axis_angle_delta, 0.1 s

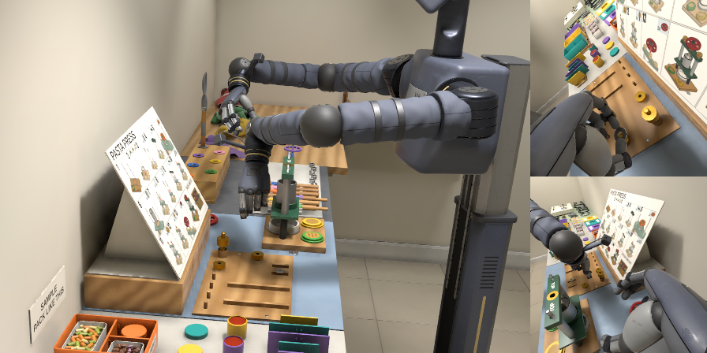R 502 -243 1056, -42 53 -73, 78 62 0, 62, tips 14 8 124, 24 85 125, 6 85 125, -10 40 66, -22 39 60. L 529 47 902, 1 0 -100, -21 -98 0, 7, tips 18 -31 107, 18 -62 107, 6 -44 65, -10 -41 58, -22 -41 53. Base. Camera 717 1595 1521, -14 -94 -31, -99 13 6

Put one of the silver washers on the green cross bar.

right position: 0.0 0.0 0.1; thumb: 0.0 0.0 0.0; index: 0.0 0.0 0.0; middle: 0.0 0.0 0.0; ring: 0.0 0.0 0.0; little: 0.0 0.0 0.0
left position: -1.2 -1.8 2.8; rotation: 0.03 0.02 -1.00 9.0; gripper: 0.0; thumb: 0.0 -0.3 -0.2; index: 0.1 0.4 -0.2; middle: 0.0 0.0 0.0; ring: -0.1 0.0 0.0; little: 0.0 0.0 0.0
base: 0.0 0.0 0.0
